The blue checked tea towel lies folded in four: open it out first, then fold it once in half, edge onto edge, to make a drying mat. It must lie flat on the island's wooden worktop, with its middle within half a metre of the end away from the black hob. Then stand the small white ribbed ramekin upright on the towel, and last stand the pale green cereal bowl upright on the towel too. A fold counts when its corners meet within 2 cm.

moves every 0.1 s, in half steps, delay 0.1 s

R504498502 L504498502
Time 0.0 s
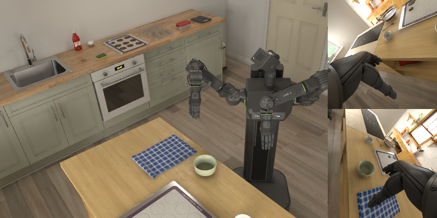C534 R520754613500600500484500401081t513490603i518589604m503590605r489590602l476588586e525732708 L601778570500600500516500599081t513510603i518411604m503410605r489410602l476412586e677713600

hold
Ri501500500r500491501l500498501
Rm501500500r500464495l502480506
Ri502500500m502500500r502447472l505455497
Rr502458456l506449473
Rr502482464l503469461
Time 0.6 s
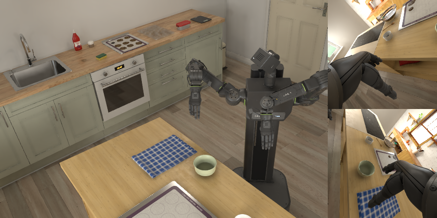C534 R520754613500600500484500401081t513490603i519589604m504590605r489551595l478564591e525732708 L601778570500600500516500599081t513510603i518411604m503410605r489410602l476412586e678713600

Rl502491469
Rl500500489
Ri500499500r500500496l500501496
R503510495496498500500t500506501i500491501m500494500
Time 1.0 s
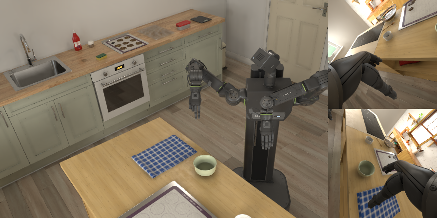C534 R520754613500600500484500401081t513489603i520589604m505590605r491533559l482532552e525732708 L601778570500600500516500599081t513510603i518411604m503410605r489410602l476412586e678713600

R504530484491494500500t500511501i500486501m500488500
R503556468484488501500t500512501i500487500m500488500
R505580455477482502500t500512500i500488500m500488500 L501500503
R504598444470478501500t500512500i500488500m500488500
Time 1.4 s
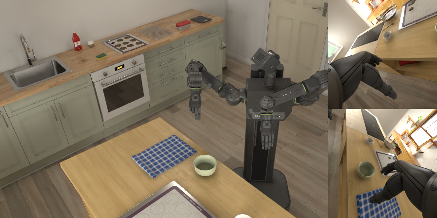C534 R520758611500600496487496401065t513499605i520575605m505579605r491533556l482533551e523734707 L601778570500600500516500599081t513510603i518411604m503410605r489410602l476412586e678713600

R506610438466474501500t500512500i500495500m500488500
R506616436464474500500t500505500i500495500m500495500
R508616435464474500500t500504500i500498500m500496500
R507608441468476502500
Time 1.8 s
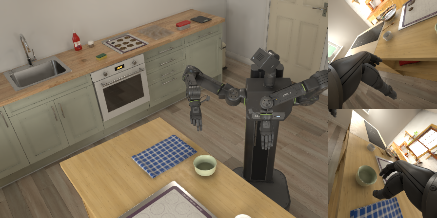C534 R520774601502598480499480402041t513512605i520566605m505566605r491533556l482533550e517744706 L600778570500600500516500599081t513510603i518411604m503410605r489410602l476412586e677713600

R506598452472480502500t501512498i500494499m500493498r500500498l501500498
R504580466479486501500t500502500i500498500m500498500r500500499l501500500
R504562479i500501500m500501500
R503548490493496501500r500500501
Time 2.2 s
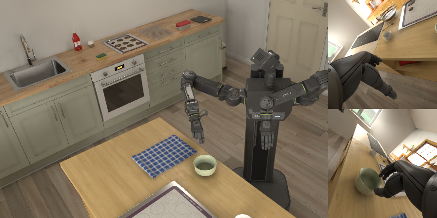C534 R521790591505594465511465407029t513519604i520561605m505561604r492533555l482533549e513750702 L600778570500600500516500599081t513510603i518411604m503410605r489410602l476412586e678713601

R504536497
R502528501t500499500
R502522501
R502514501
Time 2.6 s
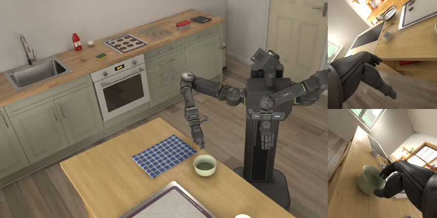C534 R521797590505593462512462408035t513516605i520563605m505564605r492533556l482533550e512752700 L601778570500600500516500599081t513510603i518411604m503410605r489410602l476412586e678713601

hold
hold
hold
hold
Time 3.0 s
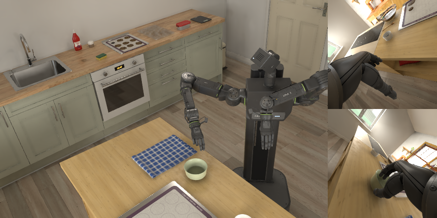C534 R521799590505593463512462408036t513515604i520563605m505564605r492533556l482533550e512752700 L600778570500600500516500599081t513510603i518411604m503410605r489410602l476412586e678713601

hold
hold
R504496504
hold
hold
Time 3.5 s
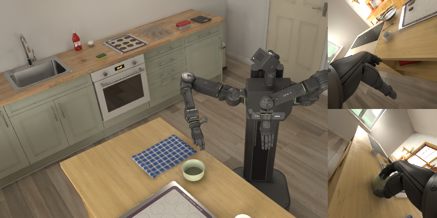C534 R521799590505593463512462408036t513515604i520563605m505564605r492533556l482533550e512752700 L600778570500600500516500599081t513510603i518411604m503410605r489410602l476412586e678713601

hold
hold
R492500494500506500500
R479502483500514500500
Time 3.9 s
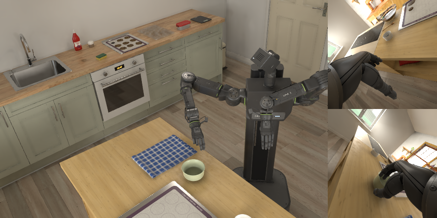C534 R521799590505593463512462408036t513515604i520563605m505564605r492533556l482533550e512751700 L600778570500600500516500599081t513510603i518411604m503410605r489410602l476412586e678713601

R464508473500524500500
R455514464500530500500
R454524459500532500500
R456534458499528502500
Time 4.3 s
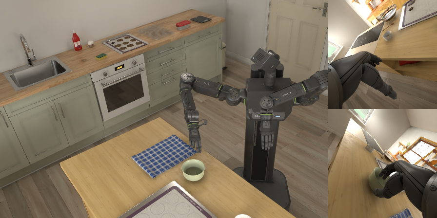C534 R515800586501593463501463407036t513515604i520563605m505564605r492533556l482533550e510751697 L601778570500600500516500599081t513510603i518411604m503410605r489410602l476412586e677713601

R468546461499522502500
R480552465
R489554472
R496548478
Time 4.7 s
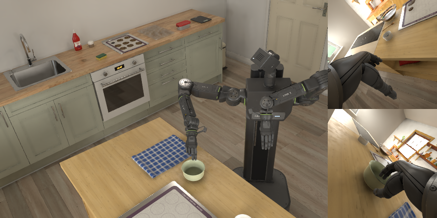C534 R510808580497593463491463408036t513515604i520563605m505564605r492533556l482533550e507758691 L600778570500600500516500599081t513510603i518411604m503410605r489410602l476412586e678713601

R499538484
R501528489
R503518495
hold
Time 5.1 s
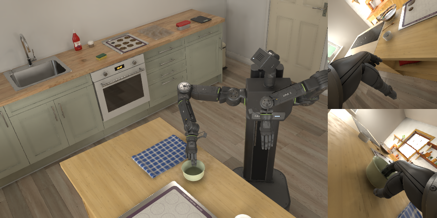C534 R509814577496593463490463408036t513515604i520563605m505564605r492533556l482533550e505762687 L600778570500600500516500599081t513510603i518411604m503410605r489410602l476412586e678713601

hold
Rt500503500i500498500m500498500
Rt500505500i500495500m500496500
Rt500505500m500496500
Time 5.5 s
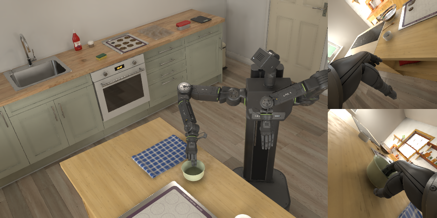C534 R509815577496593463490462408033t513517605i520562605m505563605r492534556l482533550e505763686 L601778570500600500516500599081t513510603i518411604m503410605r489410602l476412586e677713601

Rt500505500i500495500m500496500
Rt500504500i500496500m500496500
Rt500504500i500496500m500496500
Rt500504500i500495500m500496500
